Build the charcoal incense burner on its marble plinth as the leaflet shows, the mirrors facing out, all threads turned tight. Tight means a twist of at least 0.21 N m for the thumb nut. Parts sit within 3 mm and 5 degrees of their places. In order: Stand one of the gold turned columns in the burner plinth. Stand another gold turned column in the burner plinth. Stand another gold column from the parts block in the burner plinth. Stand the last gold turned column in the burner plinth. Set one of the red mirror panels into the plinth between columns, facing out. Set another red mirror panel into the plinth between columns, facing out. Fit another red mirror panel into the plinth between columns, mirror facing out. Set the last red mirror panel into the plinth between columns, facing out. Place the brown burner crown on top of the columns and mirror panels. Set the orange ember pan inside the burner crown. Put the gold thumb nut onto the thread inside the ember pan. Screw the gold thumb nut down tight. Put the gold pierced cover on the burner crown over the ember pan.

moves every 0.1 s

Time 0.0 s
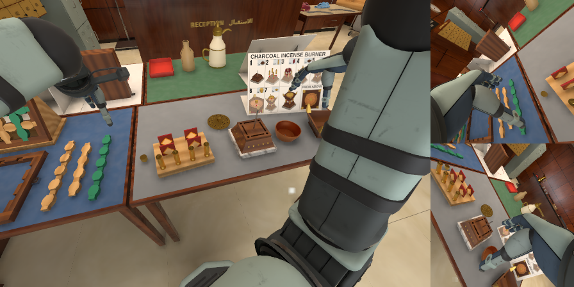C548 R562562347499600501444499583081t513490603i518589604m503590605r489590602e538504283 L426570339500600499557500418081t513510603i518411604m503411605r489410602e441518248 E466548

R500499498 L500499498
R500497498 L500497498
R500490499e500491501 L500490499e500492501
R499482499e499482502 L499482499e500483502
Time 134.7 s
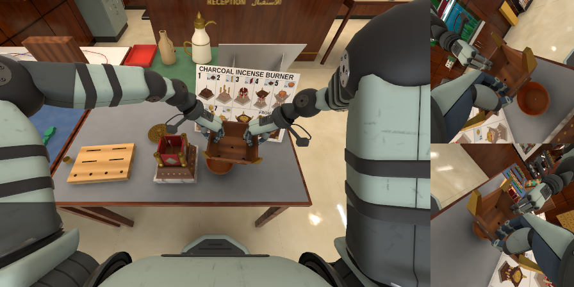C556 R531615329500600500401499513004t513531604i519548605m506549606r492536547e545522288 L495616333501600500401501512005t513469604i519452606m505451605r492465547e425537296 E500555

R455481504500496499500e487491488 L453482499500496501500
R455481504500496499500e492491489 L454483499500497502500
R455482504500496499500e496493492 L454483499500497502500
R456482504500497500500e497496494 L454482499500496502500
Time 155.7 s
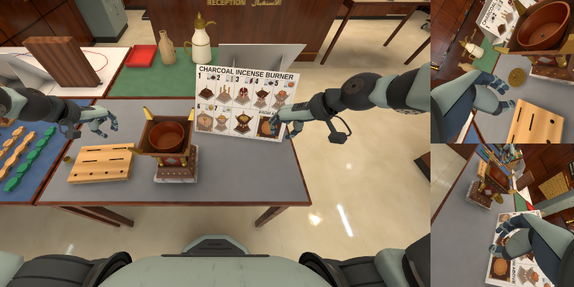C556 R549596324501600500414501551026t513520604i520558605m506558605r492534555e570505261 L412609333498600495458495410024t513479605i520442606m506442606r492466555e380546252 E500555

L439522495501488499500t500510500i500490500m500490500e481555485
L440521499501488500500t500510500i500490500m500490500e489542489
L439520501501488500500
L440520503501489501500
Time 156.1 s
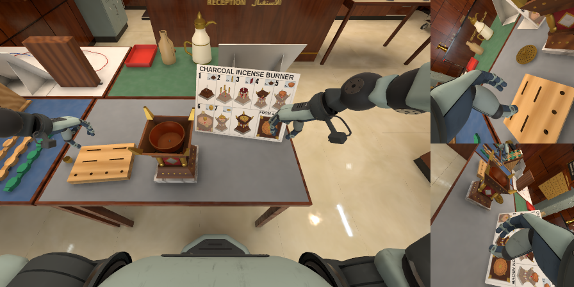C556 R549596324501600500414501551026t513520604i520558605m506558605r492534555e570505261 L386618333500600497474497404045t512489605i520432606m506432606r492466555e375565246 E500555

L441520505502489501500
L440520504502489500500
L440520504502490500500
L441521505502490501500
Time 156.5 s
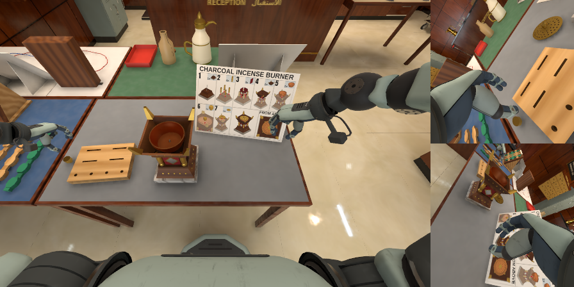C556 R549596324501600500414501551026t513520604i520558605m506558605r492534555e570505261 L360628335501600499489499401046t512490605i520431606m506431606r492466555e375565248 E500555

L444526505502490501500
L452531505502492501500
L469541503501495501500
L486546502501497500500
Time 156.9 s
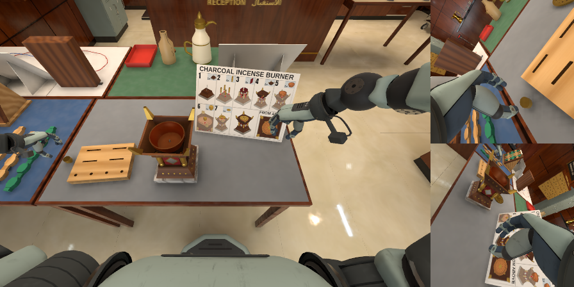C556 R549596324501600500414501551026t513520604i520558605m506558605r492534555e570505261 L342643337499600499499499400046t512490605i520431606m506431606r492466555e378566259 E500555

L497537500
L502523500
L503509499
L503502499
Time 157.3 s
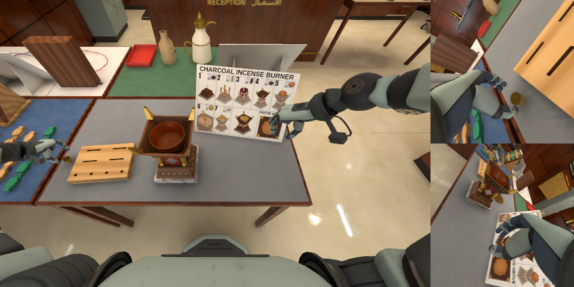C556 R549596324501600500414501551026t513520604i520558605m506558605r492534555e570505261 L341652337500600500500500400046t512490605i520431606m506431606r492466555e379572262 E500555

hold
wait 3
L502498499
hold
L502498499
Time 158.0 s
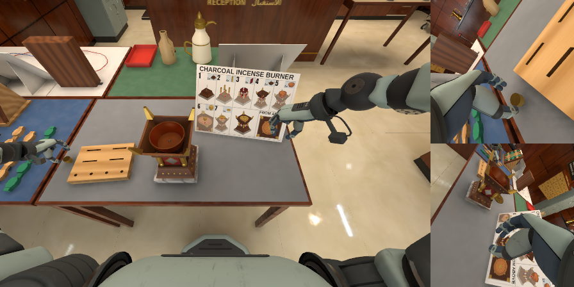C556 R549596324501600500414501551026t513520604i520558605m506558605r492534555e570505261 L342652337500600501500501400046t512490605i520431606m506431606r492466555e379571262 E500555

hold
hold
L501500498t500499500m500501500
L501508497i500502500m500502500
L501516497500499500500t500497500
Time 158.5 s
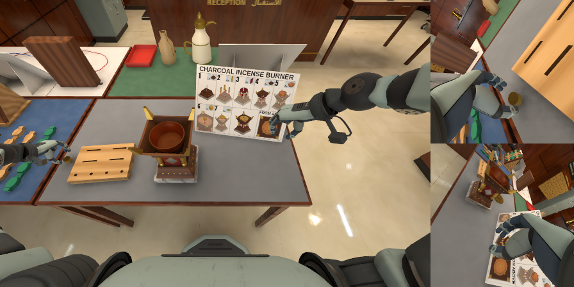C556 R549596324501600500414501551026t513520604i520558605m506558605r492534555e570505261 L342654337500600500500500400044t513489605i520432606m506432606r492466555e379572262 E500555

L501518498t500496500i500505500m500505500
L501515498500500500500t500496500i500502500m500503500
L501508498t501489498i500505499m500506498r500500499
Lt500499500i500502500m500501500r500500501
